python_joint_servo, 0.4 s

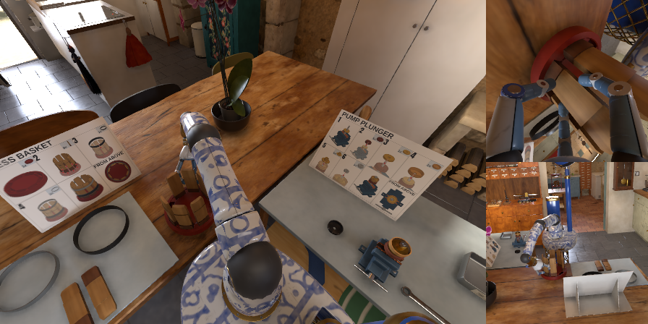R joints 21 73 0 49 15 101 -160, 511 -110 870, -52 47 -71, -50 50 71, 45, tips 0 -28 144, 30 11 145, -30 10 145. Torso joints 564. Base. Camera -5 96 1585, 46 -46 -76, -70 -71 0
arm.servo_j([0.373, 1.274, -0.003, 0.855, 0.259, 1.758, -2.799])
arm.gripper.move(0.045)
arm.move_thumb(0.000, -0.028, 0.144)
arm.move_index(0.030, 0.011, 0.145)
arm.move_middle(-0.030, 0.010, 0.145)
torso.move(0.564)
base.move(0.000, 0.000, 0.000)

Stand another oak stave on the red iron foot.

arm.servo_j([0.377, 1.307, -0.002, 0.797, 0.257, 1.784, -2.795])
arm.gripper.move(0.064)
arm.move_thumb(0.000, -0.039, 0.147)
arm.move_index(0.035, 0.021, 0.147)
arm.move_middle(-0.035, 0.020, 0.147)
